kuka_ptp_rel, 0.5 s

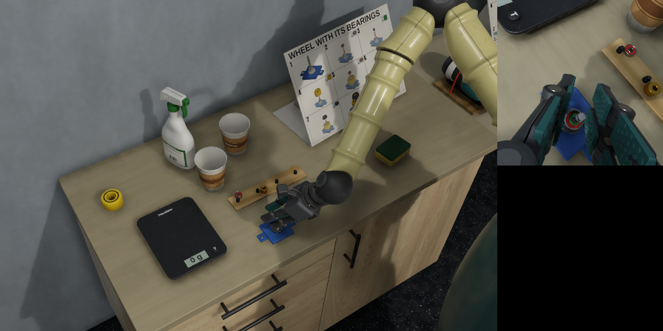R joints 121 24 48 130 49 54 108, 654 6 63, 59 15 -79, 26 -97 1, 24. Torso joints 634. Base. Camera 188 761 1252, 39 -54 -75, -81 -58 0

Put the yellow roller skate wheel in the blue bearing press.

PTP_REL {A1 1.96, A2 0.17, A3 0.50, A4 -0.22, A5 2.73, A6 -0.80, A7 -1.64}
GRIP(27.9)
